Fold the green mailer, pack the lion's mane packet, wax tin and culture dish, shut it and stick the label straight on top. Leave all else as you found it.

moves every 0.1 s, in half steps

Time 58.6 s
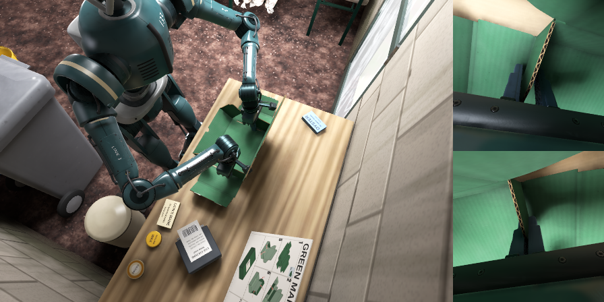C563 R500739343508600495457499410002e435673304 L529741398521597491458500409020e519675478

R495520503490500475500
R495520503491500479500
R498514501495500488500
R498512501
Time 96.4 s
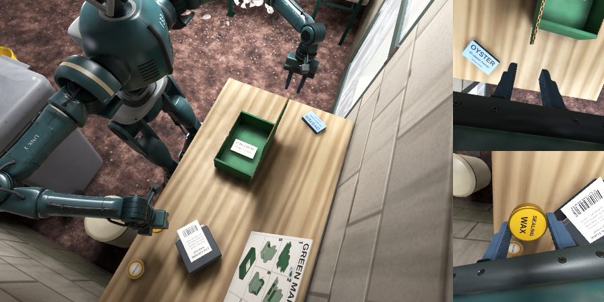C563 R440715291500600500600500493055e367638296 L561695412488597477411500545036e527640488

R588488584502516500500
R587492586502516500500e591524467
R585492586500514500500e600516472
R586492584500514500500e606518480
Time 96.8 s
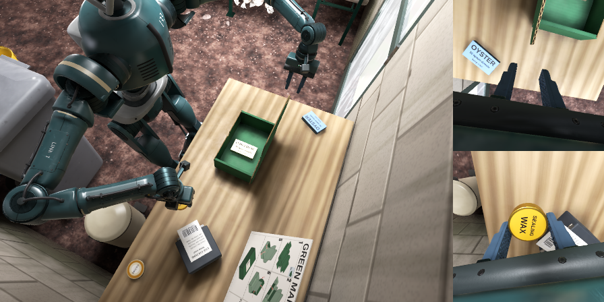C563 R459713309499600499598501482055e386642289 L561695412488597477411500545036e527639488

R586492582502514500500e611520487 Le498506501
R586492584502514500500e618522497
R588492584500516500500e622518506
R588492584500516498500e618514516
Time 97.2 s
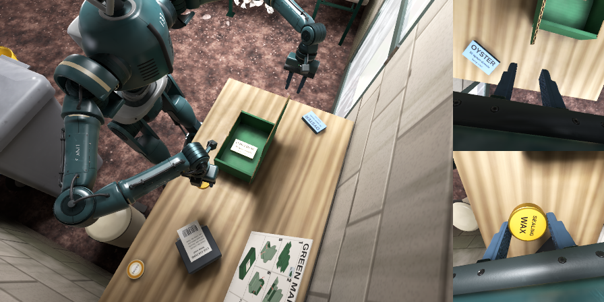C563 R478712326499600499596501471055e411647288 L561695412488597477411500545036e527640488

R588492584502514499500e617510526
R588490582502514500500
R588492582500514500500
R586496584500514500500
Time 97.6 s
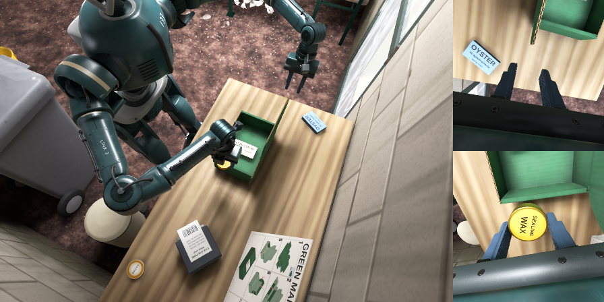C563 R494710342499600500593501463055e436649296 L561695412488597477411500545036e527640488

R583504581500514498500
R561542559500510498500
R539586535500506498500
R515614512e514550526
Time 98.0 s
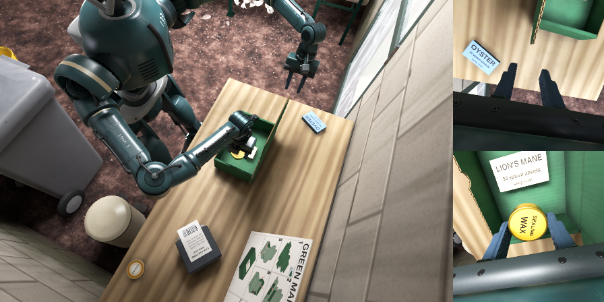C563 R508722355499600499589501455055e451655307 L561695412488597477411500545036e527640488

R503616503e503548519
R498596500
R499568498
R500542498500500500500
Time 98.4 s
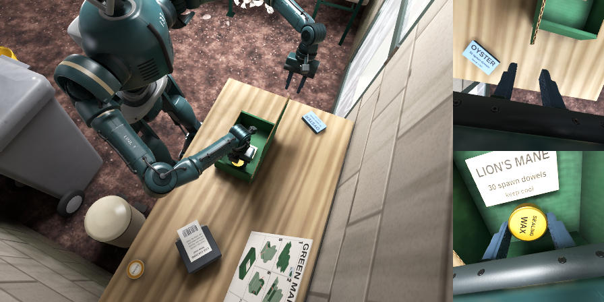C563 R508740355499600500590500456055e451663310 L561695412488597477411500545036e527640488

R500528500
R500514498
R498508500500500500514
hold
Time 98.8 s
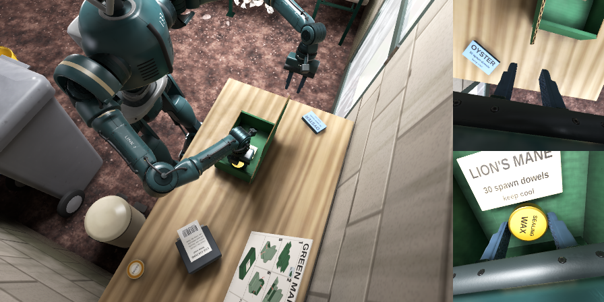C563 R508743355499600499590500456062e451665311 L561695412488597477411500545036e527640488

hold
hold
R500490500
R500446498
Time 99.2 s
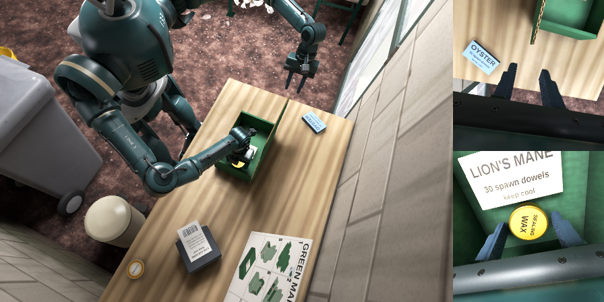C563 R508741355499600499590500456069e451665311 L561695412488597477411500545036e527640488

R500396498
R500370500e500436475
R493374496500498500510e498436477
R473400466500494500500
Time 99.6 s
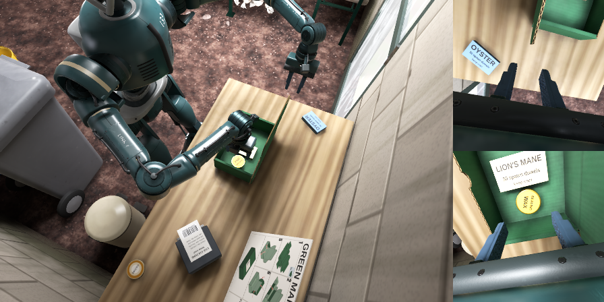C563 R508718354500600500590500456069e451654307 L561695412488597477411500545036e527640488

R451430432500490500500
R435466407500488502500
R427488397500486502500
R422500393500486500500
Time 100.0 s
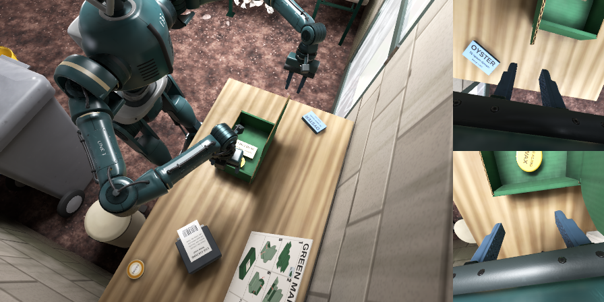C563 R493709334500600500594500465079e434648295 L561695412488597477411500545036e527640488

R422502393500486500500e384484460
R424502394500486500500e386482471
R424500394498486500500e389482482
R421504395498486501500e389486490
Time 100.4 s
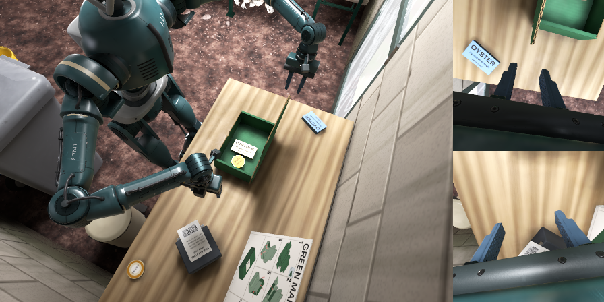C563 R477709312500600500597500474079e409645288 L561695412488597477411500545036e527640488

R419508397498486501500e395484498
R414518402500484500500
R411528411500484500500
R408536415498486500500
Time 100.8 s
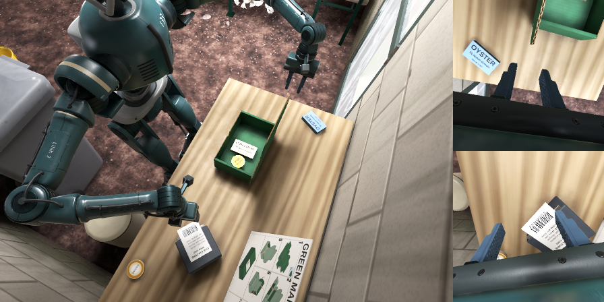C563 R460712294500600501599500484079e387642289 L561695412488597477411500545036e527640488

R406538416498486500500
R405538418498486500500
R405538418498486501500
R406538416498486501500
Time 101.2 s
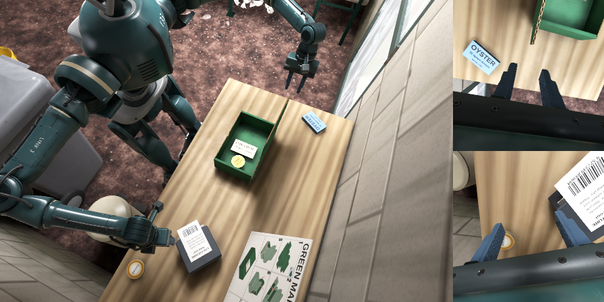C563 R437721275499600500600501495079e371639294 L561695412488597477411500545036e527640488

R408538417500486500500
R404538416498484500500
R411536421498486500500
R444522451
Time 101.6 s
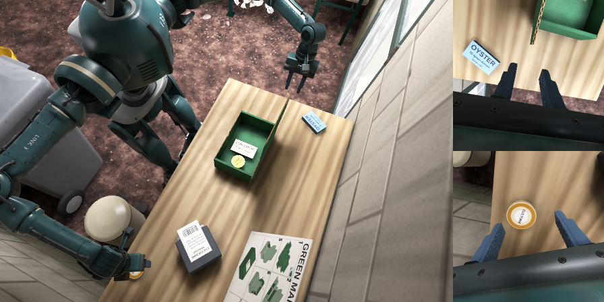C563 R418729259500600500600500505079e365637297 L561695412488597477411500545036e527640488

R480508480500496502500
hold
hold
R498528500
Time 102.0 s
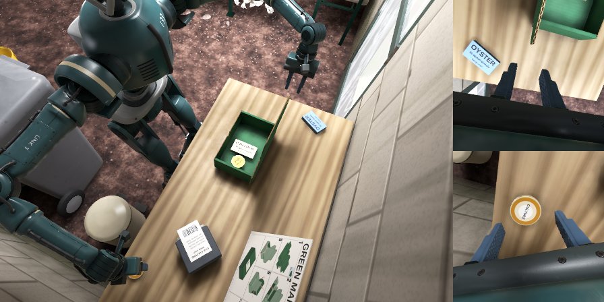C563 R417729258499600500600501506079e365637297 L561695412488597477411500545036e527640488

R494554500
R494562500
R500550500
R502532500
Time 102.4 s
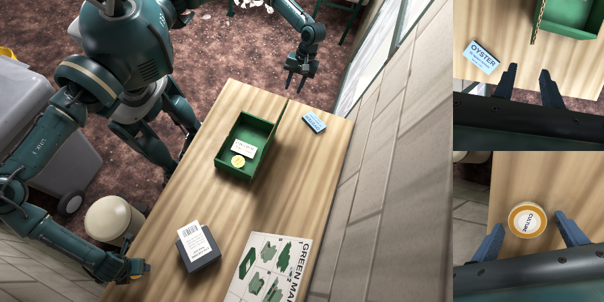C563 R417741258499600500600501506079e370640295 L561695412488597477411500545036e527640488

R500520500
hold
hold
hold
R500500500500500498496
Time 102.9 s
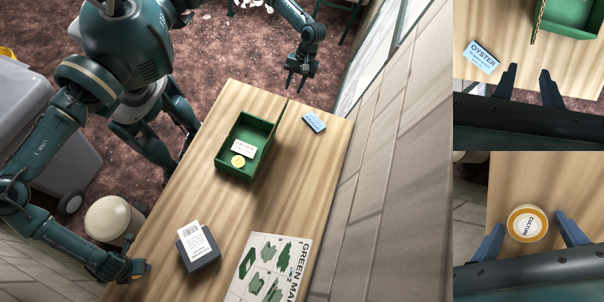C563 R416743258499600500600501506079e371641294 L561695412488597477411500545036e527640488

hold
R500500500500500500496
hold
R500500500500500500496
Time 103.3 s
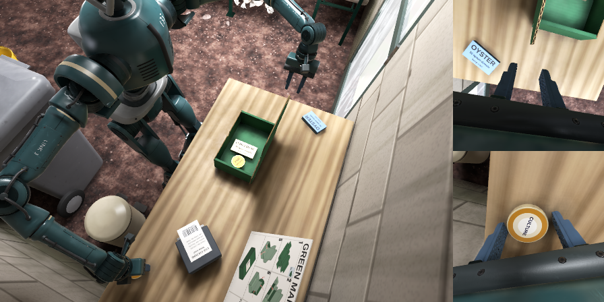C563 R416743258499600500600501506071e371641294 L561695412488597477411500545036e527640488

R500500500
R500500500500500500496
hold
R500500500500500500496
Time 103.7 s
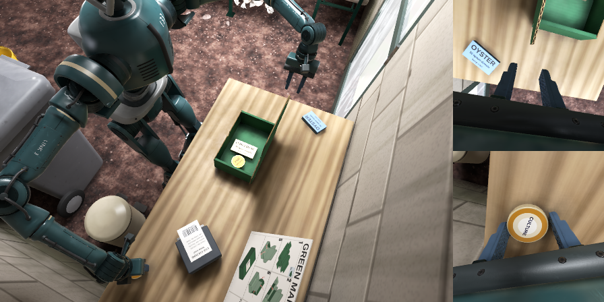C563 R416743258500600500600500506063e371641294 L561695412488597477411500545036e527640488

hold
R500500500500500500496
hold
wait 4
R501452502500502500500
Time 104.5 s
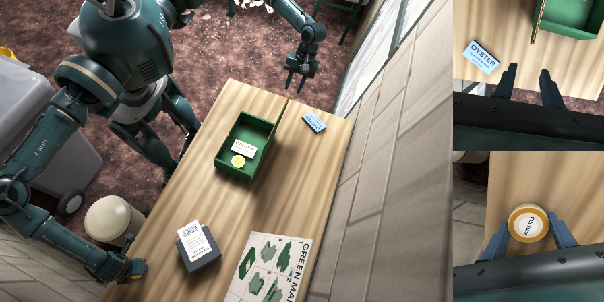C563 R416742258499600500600501506059e371641294 L561695412488597477411500545036e527640488

R510408509500506500500
R534406529500508500500
R562434555500508500500
R581456570502510500500
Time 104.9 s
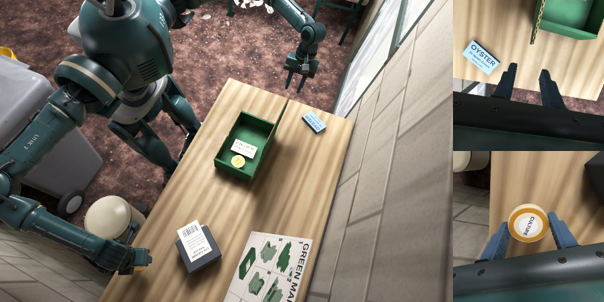C563 R423726264500600499600500501059e365637297 L561695412488597477411500545036e527640488

R586470574502510500500
R588478576502510500500
R588478576502510500500
R588478576502510500500
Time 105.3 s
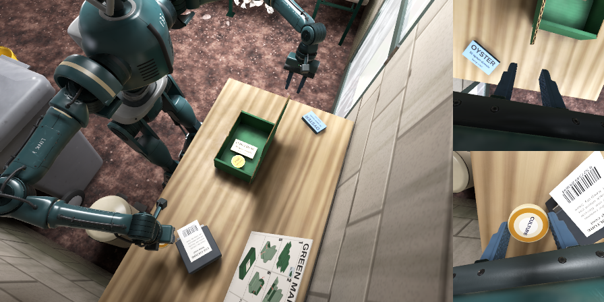C563 R444720281499600500600501493059e373640293 L561695412488597477411500545036e527640488

R588478576500510500500e566514478
R588478576500510500500e576512478
R588476576500510498500e583508482
R584480581502510500500
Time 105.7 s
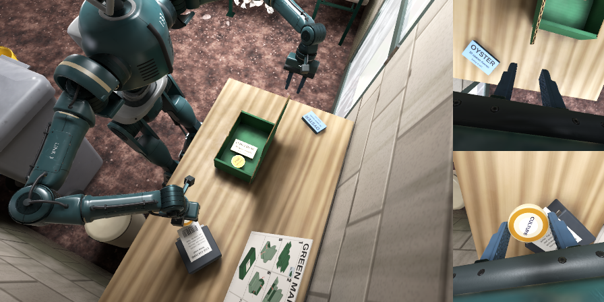C563 R463715297500600499599500485059e389643289 L561695412488597477411500545036e527640488

R580484584502510500500
R574492591502510500500
R566496595502510499500
R561500600502510500500
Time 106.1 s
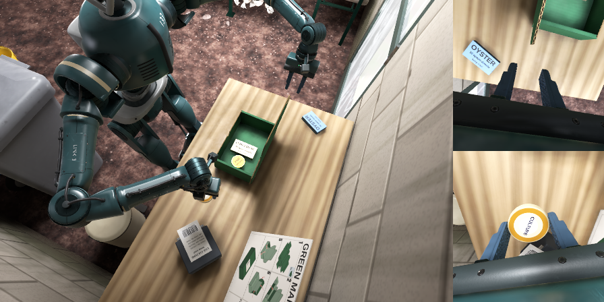C563 R479714316499600500598501478059e408646288 L561695412488597477411500545036e527640488

R561502600502510500500
R564502599500510500500e599512523
R564500599500510500500e601510532
R563498601500510500500e605512543
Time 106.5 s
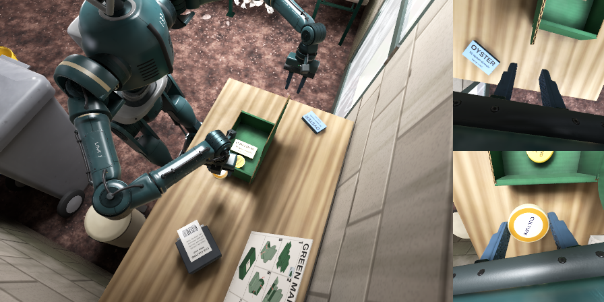C563 R491714335499600500596501472059e429650293 L561695412488597477411500545036e527640488

R563500601502510500500e599514550
R564500599502510499500e593514557
R565500599500510498500e591508564
R564500599500510500500
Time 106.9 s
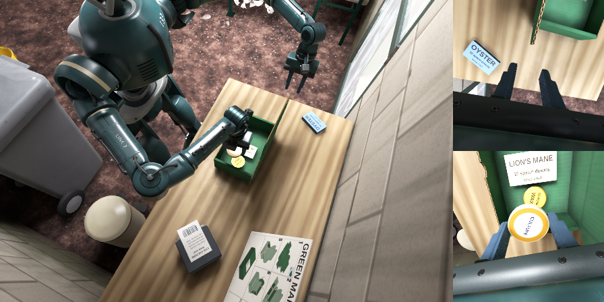C563 R506714358499600500593501464059e450652305 L561695412488597477411500545036e527640488

R563500601500510500500
R563500601500510500500
R562506596500510498500
R553530584502508499500
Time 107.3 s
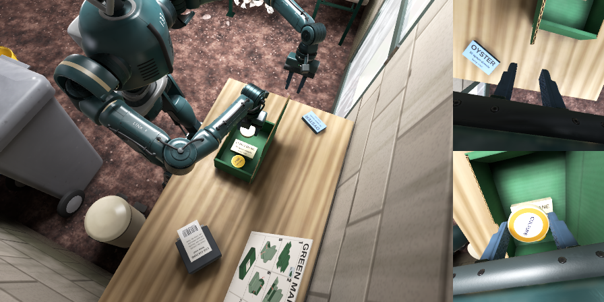C563 R519715379499600500590501457059e466654324 L561695412488597477411500545036e527640488

R543560565502506499500
R524592535500504498500
R510608511e502546533
R500594498
